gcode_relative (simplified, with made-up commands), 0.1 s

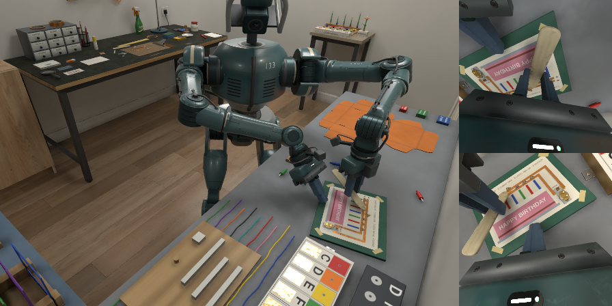R 521 187 24, 50 47 -73, 67 -74 -1, 0. L 513 274 49, 4 2 -100, -47 88 0, 23. Base. Camera 1166 -132 635, -82 5 -57, 4 100 3

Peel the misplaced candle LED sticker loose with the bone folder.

T2 G91 G1 X0.0 Y0.0 Z0.0 A0.0 B0.0 C0.0 S0.0
